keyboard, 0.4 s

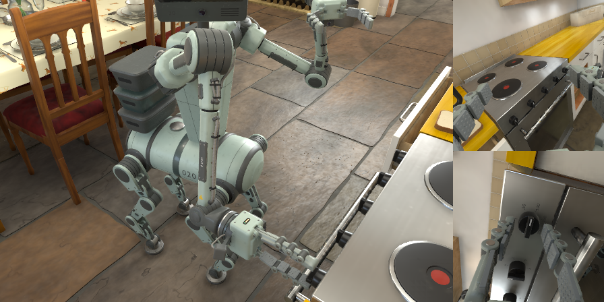R 147 599 422, 79 0 -62, 0 100 -1, 45. L 300 310 926, 12 7 -99, -99 5 -12, 116. Camera 1456, 0 60 80, 100 0 0

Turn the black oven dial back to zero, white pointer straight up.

R> d1 s1 j1 x45
